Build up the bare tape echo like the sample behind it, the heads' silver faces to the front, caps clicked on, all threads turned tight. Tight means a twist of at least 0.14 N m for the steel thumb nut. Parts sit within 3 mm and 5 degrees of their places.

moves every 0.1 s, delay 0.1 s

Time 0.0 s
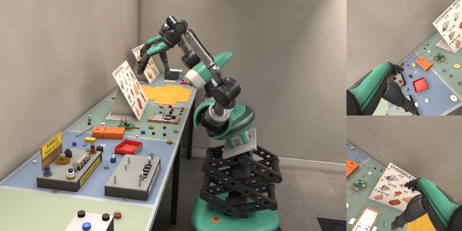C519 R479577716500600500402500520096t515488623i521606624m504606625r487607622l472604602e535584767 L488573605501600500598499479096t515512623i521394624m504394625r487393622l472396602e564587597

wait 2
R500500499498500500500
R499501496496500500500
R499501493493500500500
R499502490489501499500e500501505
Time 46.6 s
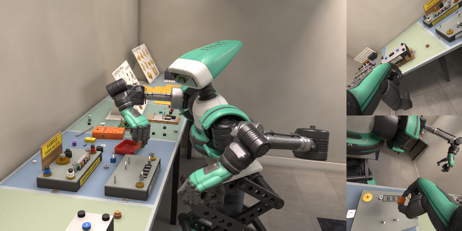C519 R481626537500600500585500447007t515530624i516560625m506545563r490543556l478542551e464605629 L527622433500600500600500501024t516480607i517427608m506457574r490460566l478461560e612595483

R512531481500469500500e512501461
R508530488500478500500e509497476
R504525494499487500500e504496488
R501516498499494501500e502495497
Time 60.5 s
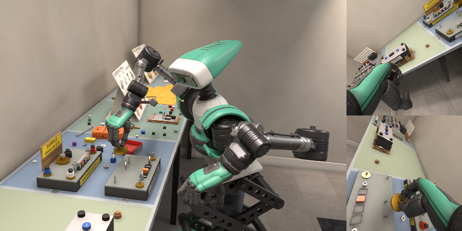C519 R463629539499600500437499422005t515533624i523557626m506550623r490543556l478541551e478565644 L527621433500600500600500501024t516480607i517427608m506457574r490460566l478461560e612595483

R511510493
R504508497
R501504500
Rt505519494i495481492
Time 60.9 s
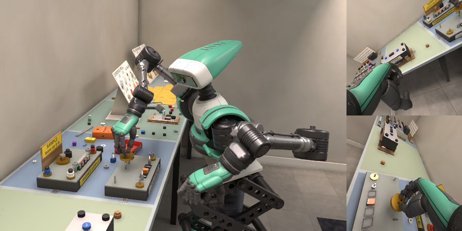C519 R467633536500600500438500422005t514534624i525557626m506550624r490543556l478541551e478565639 L527621433500600500600500501024t516480607i517427608m506457574r490460566l478461560e612595483

hold
hold
hold
hold
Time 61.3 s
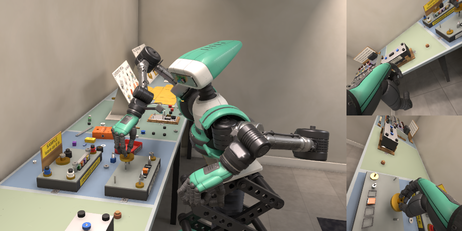C519 R467633536500600500438500422005t514534624i524557627m506550624r490543556l478541551e478565639 L527621433500600500600500501024t516480607i517427608m506457574r490460566l478461560e612595483

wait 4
R500500501499500501500
R500501501497500501500
R499502501496500501500t506519493i495480491m500499500
R499502501496500501500
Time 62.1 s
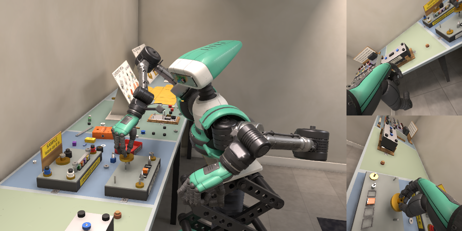C519 R467634537499600497438498422005t514534624i524557627m506550624r490543556l478541551e478565640 L527621433500600500600500501024t516480607i517427608m506457574r490460566l478461560e612595483

R499502502497500501500i498482492m500501500
R499502502497500501500t501520492i504482493m501505502
R499502501t498520493m501505503
R500503501t498518494i499480492m500495497
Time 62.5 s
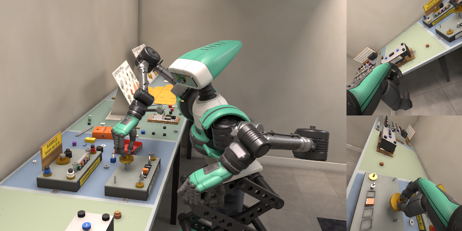C519 R466635537498600493438493422007t518534624i522559627m506551624r490543556l478541551e477566642 L527621433500600500600500501024t516480607i517427608m506457574r490460566l478461560e612595483

R500503500
R501503500
R501503500t504519493i498480491m500498498
R501503500m500500501
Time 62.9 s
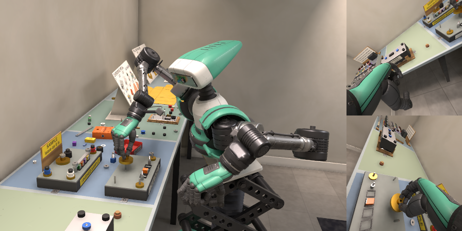C519 R466637537498600493438493422004t514533624i522557626m506547622r490543556l478541551e477566642 L527621433500600500600500501024t516480607i517427608m506457574r490460566l478461560e612595483

R500502500
hold
Rt509517494m500498498
hold
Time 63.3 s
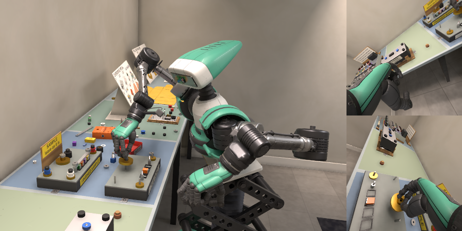C519 R466637537498600493438493422000t510537623i530554625m506548623r490543556l478541551e477566642 L527621433500600500600500501024t516480607i517427608m506457574r490460566l478461560e612595483

Rt512515495i490483492m500497498
R500502501
R501506501t513516495m500499500e501499497
R501511500
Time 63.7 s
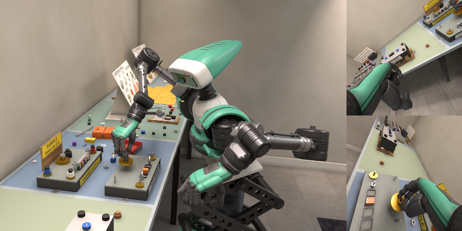C519 R466638537498600493438493422000t511536623i529554625m506546621r490543556l478541551e477567642 L527621433500600500600500501024t516480607i517427608m506457574r490460566l478461560e612595483

R501512500
R501513500t513517494i490481491
R501515500
R501512499
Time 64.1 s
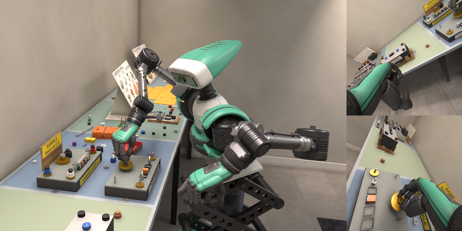C519 R466643537498600493437493422000t512536623i529555626m506546621r490543556l478541551e476567641 L527621433500600500600500501024t516480607i517427608m506457574r490460566l478461560e612595483

hold
hold
hold
hold
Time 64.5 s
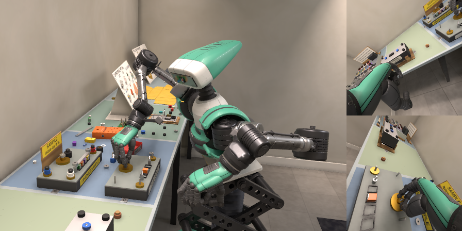C519 R466645537498600493438493422000t512536623i530554625m506546621r490543556l478541551e475568640 L527621433500600500600500501024t516480607i517427608m506457574r490460566l478461560e612595483

Rt510513495i491485493
Rt504504499i496495499
Rt500499500i501500500m500501500
Rt500499500i502501499m500502500
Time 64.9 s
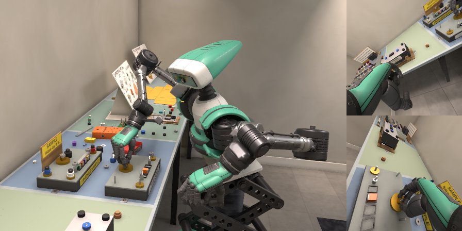C519 R466645537498600493438493422001t512535623i528556626m506545621r490543556l478541551e475568640 L527621433500600500600500501024t516480607i517427608m506457574r490460566l478461560e612595483

Rt500499500i501501499m500503501
R501498500500499500500t501498500i500502500m500504501
R497492503500496500500t501495500i500507500m501510502r500499501l500499501
R493487506500493500500t503488500i498512500m501522503r500498504l500500503
